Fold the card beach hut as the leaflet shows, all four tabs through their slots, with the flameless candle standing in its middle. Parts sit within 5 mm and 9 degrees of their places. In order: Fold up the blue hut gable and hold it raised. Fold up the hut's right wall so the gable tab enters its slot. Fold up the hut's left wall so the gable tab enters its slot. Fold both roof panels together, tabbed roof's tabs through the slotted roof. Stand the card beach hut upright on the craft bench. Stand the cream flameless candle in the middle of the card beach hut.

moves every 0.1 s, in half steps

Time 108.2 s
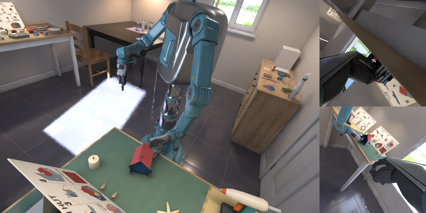C536 R459641488506599484495485401000t533578594i529610621m505540564e488592582 L514659367478492403598495479000t516461624i524447625m508447625e555588398

L500502500t500501500i500498500m501498500
Lt500502499i500497500m501498499
Lt500505499i499494500m501493499
Lt500510500i500491500m499488500
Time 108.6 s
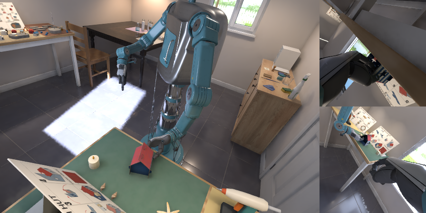C536 R459641488506599484495485401000t533578594i529610621m505540564e488592582 L514659367478492403598495479007t516465623i523442625m509443624e555589398

Lt500507501m498491501
hold
Lt500502500i500497500m499498500
Lt500504500i500495500m499496500
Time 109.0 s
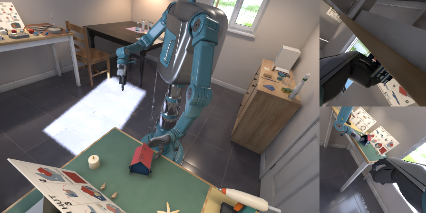C536 R459641488506599484495485401000t533578594i529610621m505540564e488592582 L514659367478492403598495479020t516471624i524435625m507435625e555589398

hold
hold
L501500503
L504500516
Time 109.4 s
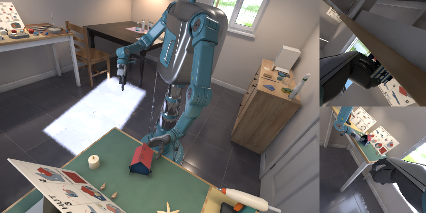C536 R459641488506599484495485401000t533578594i529610621m505540564e488592582 L514659368478492403598495479027t515474624i524432625m506432625e555589398

L508500530
L510498538
L509496540
L509492540
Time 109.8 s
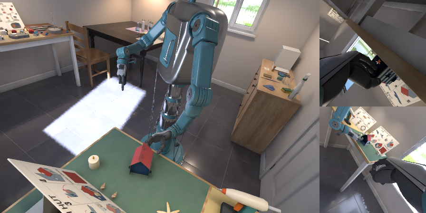C536 R459641488506599484495485401000t533578594i529610621m505540564e488592582 L516658376478493403598495479027t515474624i524432625m506432625e556589399

L508490537
L505494522
hold
hold
L500500500
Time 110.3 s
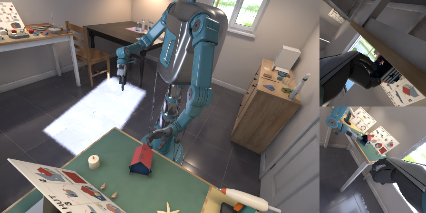C536 R459641488506599484495485401000t533578594i529610621m505540564e488592582 L516657380478492403598495479027t515474624i524432625m506432625e556590399

L497498501t500503500i500498500m500498500
L484484504507498500500t500508500i500492500m500492500e486482480
L465468507517496499500t500514500i500487500m500487500
L447450510526494499500t500515500i500486500m500485500
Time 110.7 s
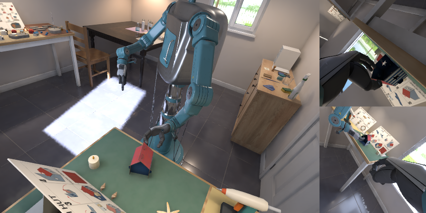C536 R459641488506599484495485401000t533578594i529610621m505540564e488592582 L512653381480501402598496480047t515484624i524422625m506422626e554586395

L434436512532492501500
L429430513535492500500i500495500
L428430515535492500500
L428434511535492500500
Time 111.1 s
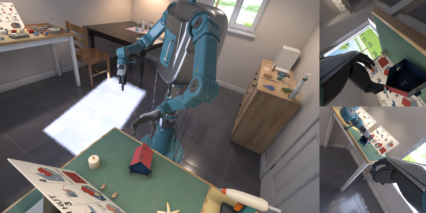C536 R459641488506599484495485401000t533578594i529610621m505540564e488592582 L497639384487526404599500486062t515491624i524415625m506415625e552573385

L429440506535494500500
L430452500535494500500
L431462494535492500500e484458481
L434474486538492499500
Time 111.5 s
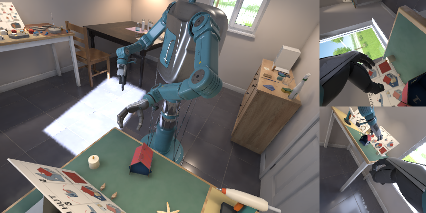C536 R459641488506599484495485401000t533578594i529610621m505540564e488592582 L482630384492550414600503492062t515492624i524415625m506415625e550563379

L437486481538492499500
L440498471535492500500
L439508466535492500500
L441520458538492499500
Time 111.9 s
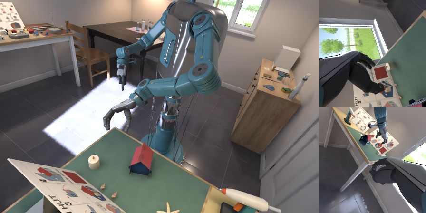C536 R459641488506599484495485401000t533578594i529610621m505540564e488592582 L469632378497571430600503499062t515492624i524415625m506415625e547558377

L443532452538492499500
L446538447537492501500
L447544445537492501500
L447546445535492500500
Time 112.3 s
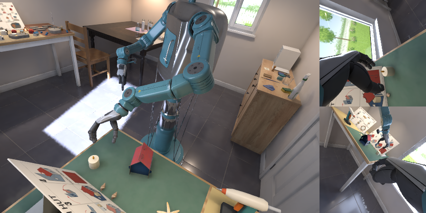C536 R459641488506599484495485401000t533578594i529610621m505540564e488592582 L458641367502588452600501506062t515492624i524415625m506415625e542559378

L449544449533494499500
L458536456528494500500
L469524465521496501500e456500515
L484512481511498502500e472496509
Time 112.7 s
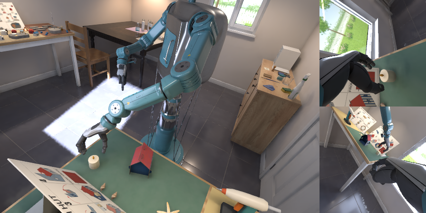C536 R459641488506599484495485401000t533578594i529610621m505540564e488592582 L450648360503595468599500510062t515492624i524415625m506415625e532561382

L493502491503498502500
hold
hold
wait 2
L502502501
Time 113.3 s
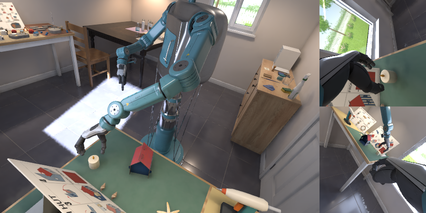C536 R459641488506599484495485401000t533578594i529610621m505540564e488592582 L449648359503595469599500511062t515492624i524415625m506415625e531560383

hold
hold
hold
L500520500
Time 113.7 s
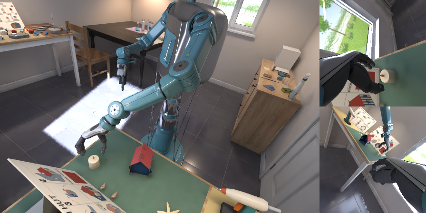C536 R459641488506599484495485401000t533578594i529610621m505540564e488592582 L449649359503595469599500511062t515492624i524415625m506415625e531560383

L501540498
L501548498
L499544497
L500540500
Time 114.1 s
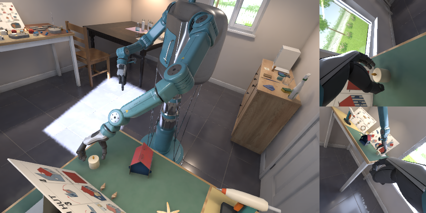C536 R459641488506599484495485401000t533578594i529610621m505540564e488592582 L450658359503595469599500511062t515492624i524415625m506415625e527566387

L500536500t500496500i500503500m500503500
L500524500t500490500i500509500m500508500
L498510499t500487500i500512500m500512500
Lt500489500i500512500m500512500
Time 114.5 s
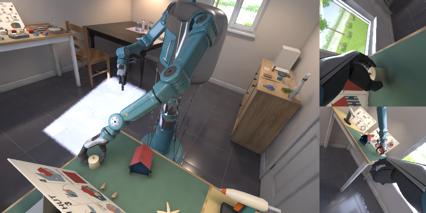C536 R459641488506599484495485401000t533578594i529610621m505540564e488592582 L450663359503595469599500511042t515482624i524425625m506424625e525570391

Lt500490500i500510500m500511500
L500500500t500498499i499500500m500501499
Lt500493498i499501499m500501498
L500496500t501487497i499503499m500503498
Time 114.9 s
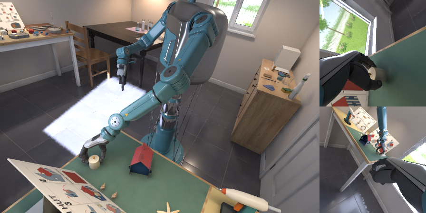C536 R459641488506599484495485401000t533578594i529610621m505540564e488592582 L450663359503595469599500511039t515480624i524426625m506426625e525570391

L500476500t501489498
L503456502t501488498i500507499m500507499
L521452515501504498500
L540458531501506498500
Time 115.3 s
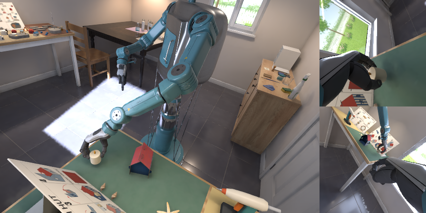C536 R458641488506599484495485401000t533578594i529610621m505540564e488592582 L452655361503595469600500509037t515479624i524427625m507426625e530565385

L561476546500508500500i499507499
L574492559500510500500
L580502564502512501500
L580506564502512501500
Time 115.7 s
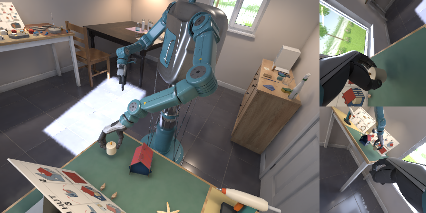C536 R459641488506599484495485401000t533578594i529610621m505540564e488592582 L468653373500595469600500502037t515479624i524427625m507426625e546561379

L584508562501514498500
L586506559501514498500e549476488
L589506553501516498500
L592508541501518498500
